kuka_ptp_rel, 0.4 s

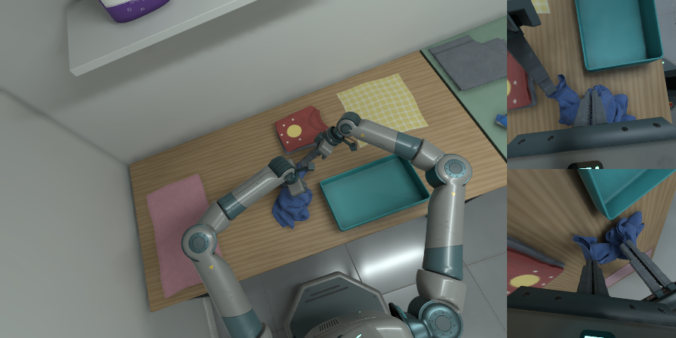R joints 96 38 -90 80 -54 66 -8, 704 -99 103, 1 67 -74, -70 53 47, 2. L joints 111 14 -104 89 116 -68 -21, 610 -63 97, -1 -26 -97, -100 1 0, 4. Torso joints 518. Base. Camera 261 29 1207, 41 6 -91, -30 -93 -20

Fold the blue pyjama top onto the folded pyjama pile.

R: PTP_REL {A1 3.26, A2 -0.47, A3 -2.22, A4 1.81, A5 0.16, A6 -2.50, A7 15.28}
R: GRIP(0.0)
L: PTP_REL {A1 2.07, A2 5.91, A3 1.52, A4 7.46, A5 -0.45, A6 1.20, A7 2.12}
L: GRIP(0.0)
